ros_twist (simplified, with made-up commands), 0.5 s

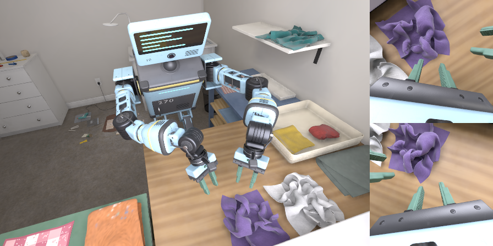R 704 16 856, 35 21 -91, 51 -86 0, 38. L 721 146 855, 24 -24 -94, -72 -69 -1, 40. Base. Camera 1073 -122 1488, -77 14 -63, 24 97 -8

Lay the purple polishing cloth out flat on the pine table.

right_twist: {linear: {x: 0.000, y: 0.000, z: 0.000}, angular: {x: 0.00, y: 0.00, z: 0.00}}
right_gripper: {position: 0.038}
left_twist: {linear: {x: 0.000, y: 0.000, z: 0.000}, angular: {x: 0.00, y: 0.00, z: 0.00}}
left_gripper: {position: 0.040}
cmd_vel: {linear: {x: 0.000, y: 0.102}, angular: {z: 0.000}}
